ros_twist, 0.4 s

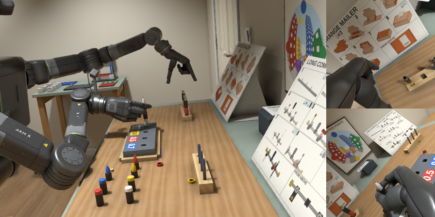R 502 102 111, 83 48 -28, 50 -87 0, 0, tips 15 43 121, 17 56 125, 7 44 81, -10 41 57, -22 40 52. L 644 417 139, 0 0 -100, -100 0 0, 71, tips 16 12 123, 16 -104 124, 6 -44 74, -10 -40 66, -22 -39 60. Base. Camera 581 -996 371, -2 97 -24, 100 0 -10

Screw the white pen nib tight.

right_twist: {linear: {x: 0.000, y: 0.000, z: 0.000}, angular: {x: 0.00, y: 0.00, z: 0.00}}
right_gripper: {position: 0.013}
right_thumb: {thumb_x: -0.001, thumb_y: -0.046, thumb_z: 0.009}
right_index: {index_x: -0.003, index_y: 0.024, index_z: 0.000}
right_middle: {middle_x: -0.002, middle_y: -0.003, middle_z: -0.009}
right_ring: {ring_x: 0.000, ring_y: -0.006, ring_z: 0.007}
right_little: {little_x: -0.001, little_y: -0.003, little_z: 0.013}
left_twist: {linear: {x: 0.000, y: 0.000, z: 0.000}, angular: {x: 0.00, y: 0.00, z: 0.00}}
left_gripper: {position: 0.071}
left_thumb: {thumb_x: 0.000, thumb_y: 0.000, thumb_z: 0.000}
left_index: {index_x: 0.000, index_y: 0.000, index_z: 0.000}
left_middle: {middle_x: 0.000, middle_y: 0.000, middle_z: 0.000}
left_ring: {ring_x: 0.000, ring_y: 0.000, ring_z: 0.000}
left_little: {little_x: 0.000, little_y: 0.000, little_z: 0.000}
cmd_vel: {linear: {x: 0.000, y: 0.000}, angular: {z: 0.000}}
